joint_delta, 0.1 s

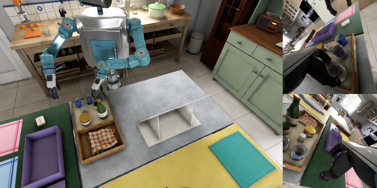R joints 31 42 -20 116 37 -84 25, 497 -274 172, 0 0 -100, 99 14 0, 68, tips 16 5 125, 21 88 126, 4 88 126. L joints 80 17 -105 108 32 -69 83, 430 -25 95, 0 0 -100, -92 40 0, 67, tips 15 -6 125, 21 -88 126, 4 -88 125. Torso joints 349. Base. Camera 1211 285 928, -69 1 -73, 0 100 2

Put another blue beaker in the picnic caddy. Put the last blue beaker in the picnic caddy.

R500500500500500500500501t500500500i500500500m500500500 L538536529556547473481499t500500500i500500500m500500500 B500500500
